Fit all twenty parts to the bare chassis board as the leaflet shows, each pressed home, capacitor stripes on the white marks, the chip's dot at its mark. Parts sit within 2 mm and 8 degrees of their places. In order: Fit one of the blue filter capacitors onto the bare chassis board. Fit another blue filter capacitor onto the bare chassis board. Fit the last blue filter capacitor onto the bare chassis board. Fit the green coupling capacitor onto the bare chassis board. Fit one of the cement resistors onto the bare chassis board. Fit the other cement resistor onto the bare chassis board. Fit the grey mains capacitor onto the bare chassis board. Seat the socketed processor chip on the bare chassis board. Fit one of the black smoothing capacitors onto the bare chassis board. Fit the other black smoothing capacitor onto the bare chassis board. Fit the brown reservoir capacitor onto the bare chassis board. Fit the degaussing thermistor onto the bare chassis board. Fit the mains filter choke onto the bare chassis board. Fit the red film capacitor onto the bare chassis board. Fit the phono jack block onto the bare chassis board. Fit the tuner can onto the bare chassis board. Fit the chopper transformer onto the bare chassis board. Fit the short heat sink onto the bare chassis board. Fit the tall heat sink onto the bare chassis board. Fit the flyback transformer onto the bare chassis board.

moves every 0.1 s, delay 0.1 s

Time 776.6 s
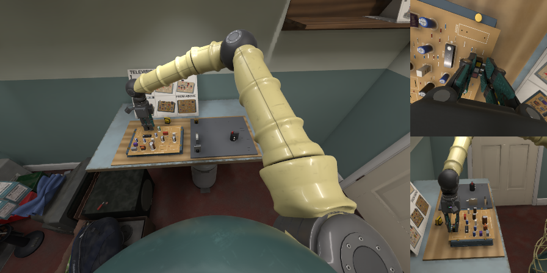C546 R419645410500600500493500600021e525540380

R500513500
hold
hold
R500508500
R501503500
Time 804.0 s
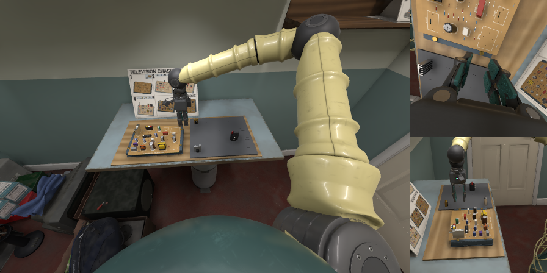C546 R473634410500600499492501600035e579532374

R529507538e516510499
R526508534e513511500
R521509529e509511501
R513511518e505509502
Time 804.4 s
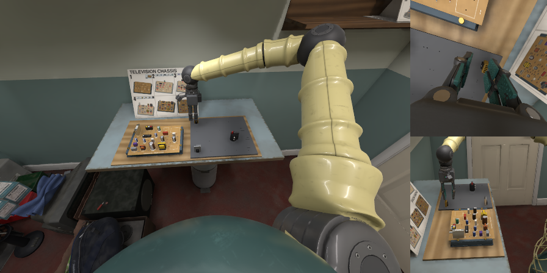C546 R485637425500600499493501600035e585537374

R505511507
R500507501
hold
R499499500501500500500
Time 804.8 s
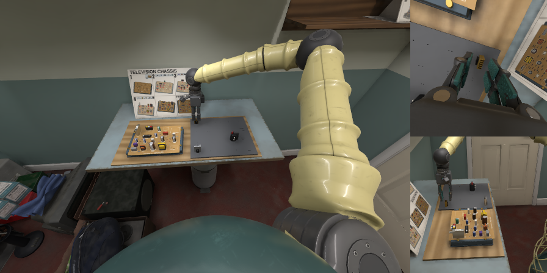C546 R486641427500600499493501600035e585539374

R500499499
hold
hold
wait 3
R500507501500500500496
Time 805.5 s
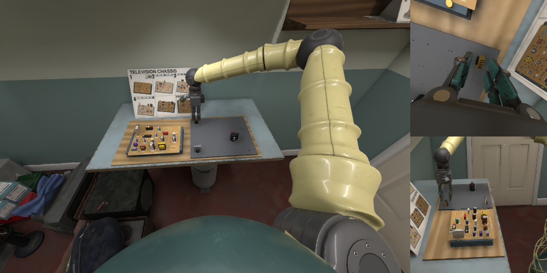C546 R487641427500600500493500600035e585539374

R500514502
R500518501
R500518500
R500514499
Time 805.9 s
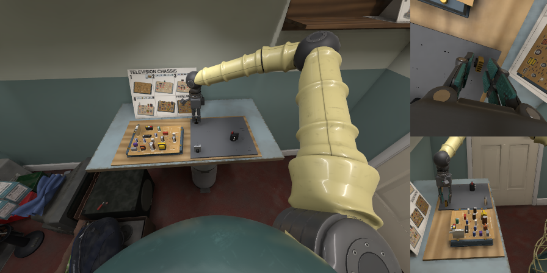C546 R487646428500600500492500600031e584540375

R500509499e500507502
R500504500
hold
hold
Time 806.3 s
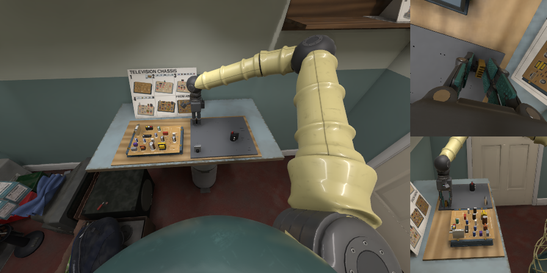C546 R487650428500600500493500600031e584543376

R499499499500500500469
hold
hold
R500500500
